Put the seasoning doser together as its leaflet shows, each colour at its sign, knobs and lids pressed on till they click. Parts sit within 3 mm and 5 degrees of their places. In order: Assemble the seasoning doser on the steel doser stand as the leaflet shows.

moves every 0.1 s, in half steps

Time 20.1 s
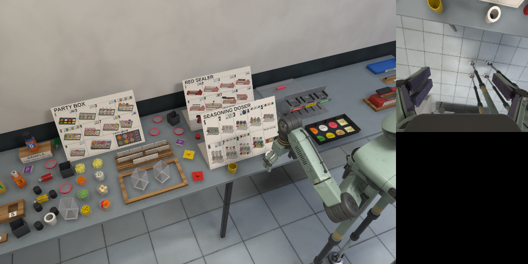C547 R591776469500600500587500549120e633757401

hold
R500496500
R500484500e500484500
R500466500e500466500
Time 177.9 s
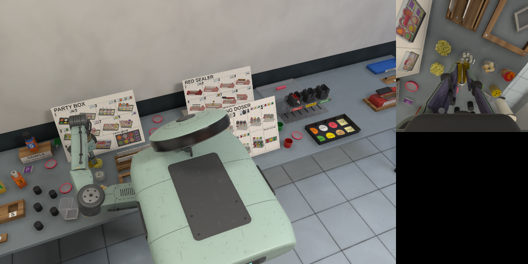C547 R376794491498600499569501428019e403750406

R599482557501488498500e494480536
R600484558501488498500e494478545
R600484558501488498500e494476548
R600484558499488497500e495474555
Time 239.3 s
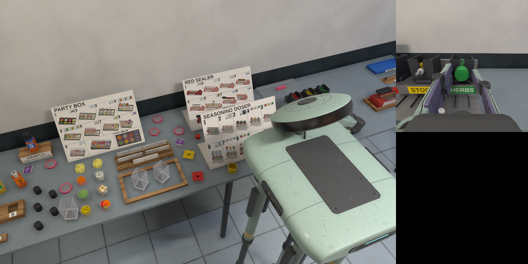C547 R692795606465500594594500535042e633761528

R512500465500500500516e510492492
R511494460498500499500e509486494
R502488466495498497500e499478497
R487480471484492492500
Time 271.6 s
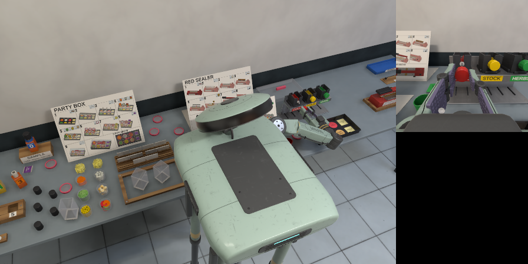C547 R652795578465500594594500535029e590763512

R487500537500498500490
R490502536
R489500533500500500500
R489500533
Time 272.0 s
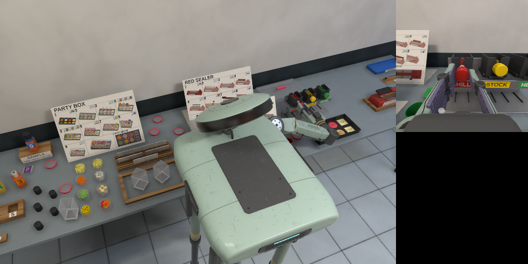C547 R650795585464500593593500536028e588765514

R491500525
R493500519
R497502512
R495502511
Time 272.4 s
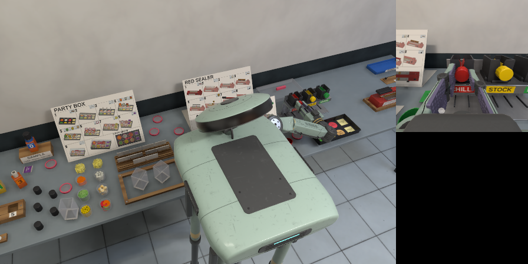C547 R648795589464500593593500536028e587765515

R498502508
R498502508
R497502505
R499502506
hold
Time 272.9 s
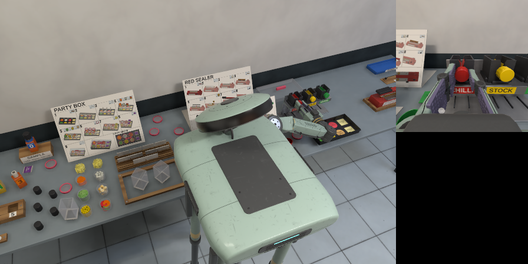C547 R648795590464500593593500536028e587765515

hold
R496502507
hold
hold
R495502511
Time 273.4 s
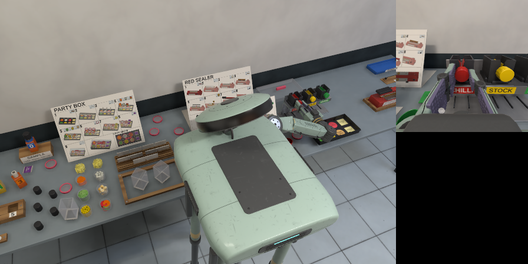C547 R648795590464500593593500536028e587765515

R493502515
R490502520
R491502523
R491502523
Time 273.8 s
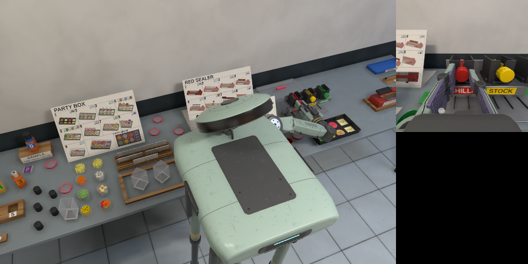C547 R648795590464500593593500536028e587766515

hold
R492502516
R494502513
R494502510
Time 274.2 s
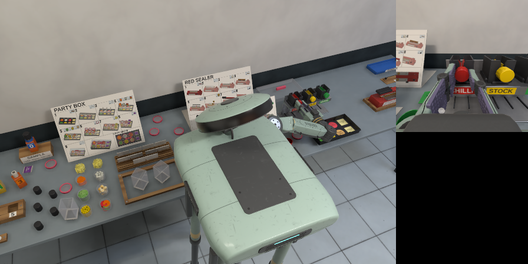C547 R648795590464500593593500536028e587766515

R495502509
R495502509
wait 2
R498502503
R498502499500500500514
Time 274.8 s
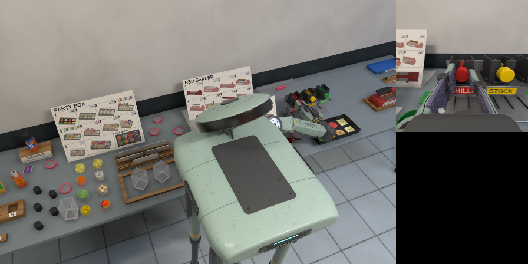C547 R648795590464500593593500536028e587766516

hold
R500502500
hold
hold
